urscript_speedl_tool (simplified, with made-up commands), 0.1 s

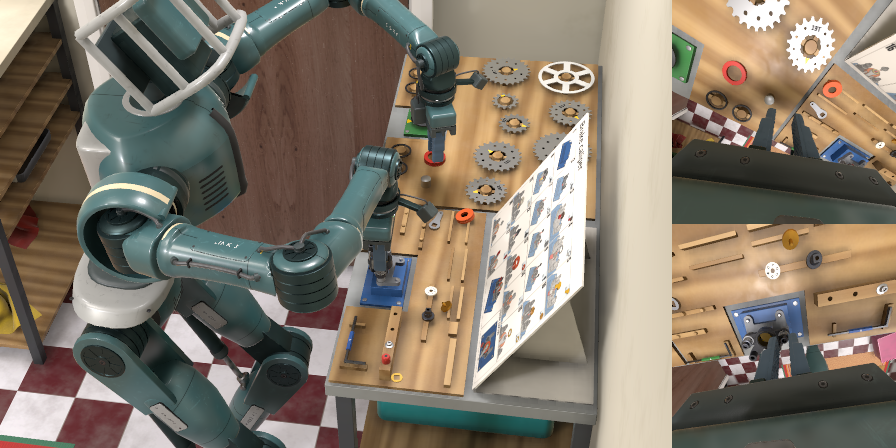R 10 1344 1396, -1 100 0, -14 0 -99, 15. L 121 1315 1657, -1 100 0, 16 0 -99, 24. Base. Camera 1428, -3 67 74, 100 5 0

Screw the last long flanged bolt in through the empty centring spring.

right: speedl(in_tool([-0.002, -0.001, 0.012, 0.00, 0.00, 0.00]), a=5)
right: rq_move(221)
left: speedl(in_tool([0.000, 0.000, 0.000, 0.00, 0.00, 0.00]), a=5)
left: rq_move(200)
set_base([0.000, 0.000, 0.00])
